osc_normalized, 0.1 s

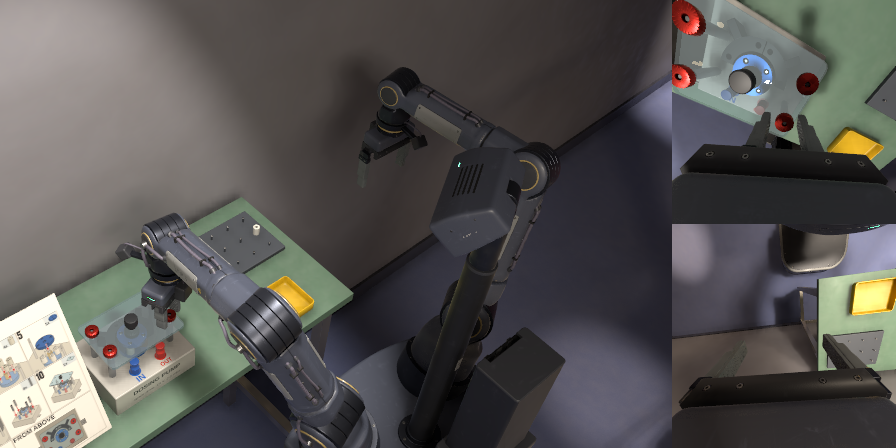R 396 -243 256, 0 0 -100, 0 100 0, 110. L 418 304 142, 0 0 -100, 41 -91 0, 38. Base. Camera -464 889 1479, 46 -54 -71, -67 -73 12

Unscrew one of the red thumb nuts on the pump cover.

[0.000, 0.000, 0.000, 0.000, 0.000, 0.000, -1.00, 0.000, 0.000, 0.000, 0.000, 0.000, 0.000, 1.00, 0.000, 0.000, 0.000]
